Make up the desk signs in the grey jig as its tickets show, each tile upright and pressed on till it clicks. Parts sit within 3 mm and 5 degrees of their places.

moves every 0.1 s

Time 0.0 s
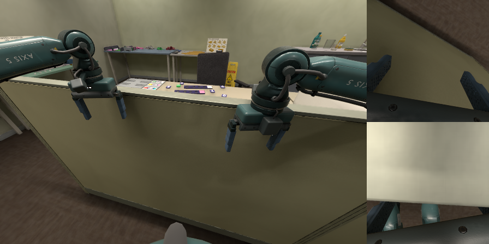C536 R545569315500600499600500504110e613526286 L432564345500600500400500495110e389519284 E497535

hold
R500498500 L500498500
R500493500e500493500 L500493500e500493500
R500487500e500486500 L500487500e500486500
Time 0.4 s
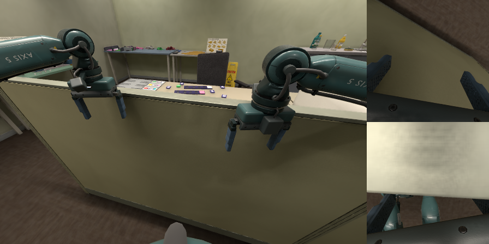C536 R545569315500600499600500504110e613527286 L432564345500600500400500495110e389520284 E497535

R500481500e500481500 L500481500e500481500
R500477500e500479500 L500477500e501479500
R500475500e499478500 L500474500e501478500
R500477500e499479500 L500477500e500480500
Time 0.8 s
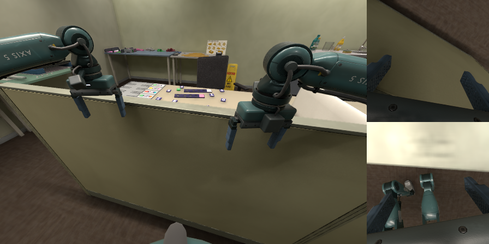C536 R545567315500600499600500505110e613526286 L432562345500600500400500495110e390520284 E497535

R500481500e500481500 L500481500e500481500
R500481500e500482500 L500482500e500481500
R500482500e500482500 L500482500e500481500
R500483500e500482500 L500482500e500482500
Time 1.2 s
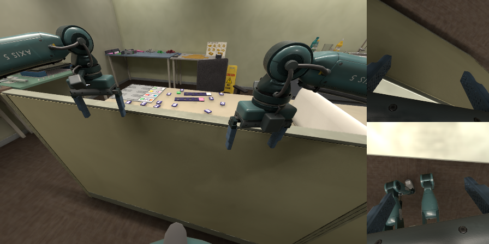C536 R545567315500600499600500504110e613526286 L432562345500600500400500495110e390520284 E497535

R500484500e500482500 L500483500e500483500
R500482500e500482500 L500482500e500482500
R500482500e500482500 L500483500e500482500
R500482500e500482500 L500483500e500482500
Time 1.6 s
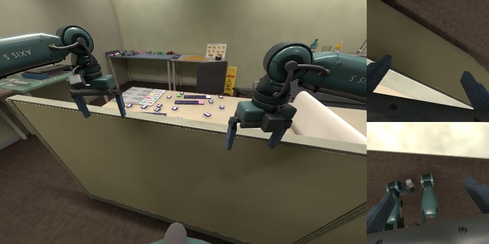C536 R545567315500600499600500504110e613525286 L432562345500600500400500495110e390519284 E497535

R500482500e500482500 L500482500e500482500
R500482500e500482500 L500482500e500482500
R500482500e500482500 L500482500e500482500
R500484500e500483500 L500484500e499483500
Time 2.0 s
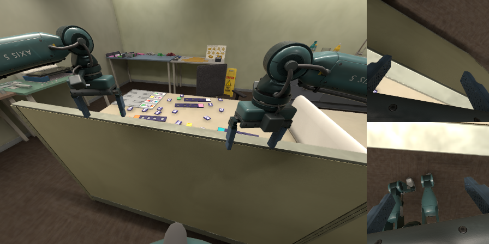C536 R545567315500600499600500504110e613525286 L432562345500600500400500495110e390519284 E497535

R500489500e501484500 L500488500e498484500
R500495500
hold
hold
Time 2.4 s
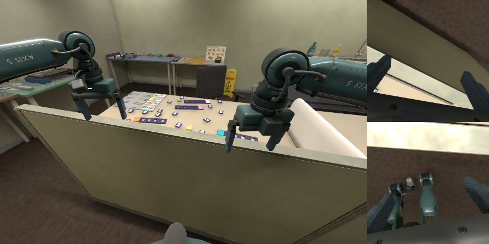C536 R545570315500600499600500504110e613526286 L432565345500600500400500495110e389520284 E497535

hold
hold
hold
B500501506
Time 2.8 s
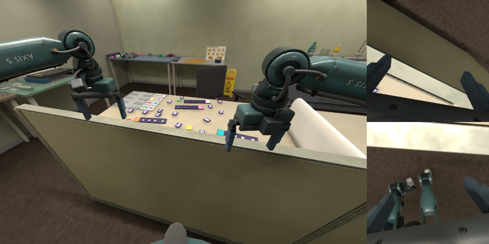C536 R545569315500600499600500504110e613526286 L432564345500600500400500495110e389520284 E497535

B500502516
B499504529
B499505540
B499506551
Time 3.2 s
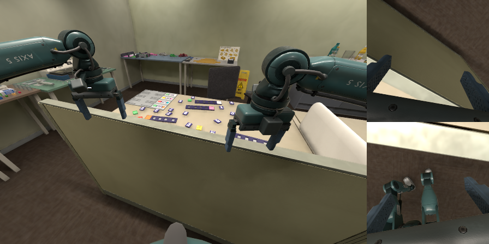C536 R545569315500600499600500504110e613526286 L432564345500600500400499495110e389519284 E497535

B498507560
B498509567
B498510572
B498510575
